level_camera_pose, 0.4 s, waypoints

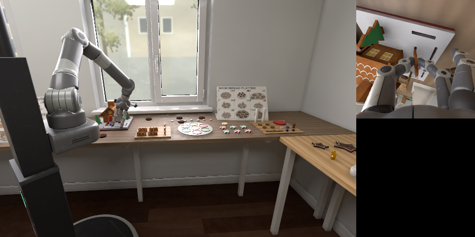R -452 425 1291, -39 91 17, 14 24 -96, 2, tips 0 -13 176, 30 94 176, 0 12 178, -30 94 176. Base. Camera 505, 0 32 95, 100 1 0
R387606573461591517514524404002t500500500i500500500m500500500r500500500 B500500500

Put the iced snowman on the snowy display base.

R387608574461591514514521403000t500507497m500491497r500501500 B501500500
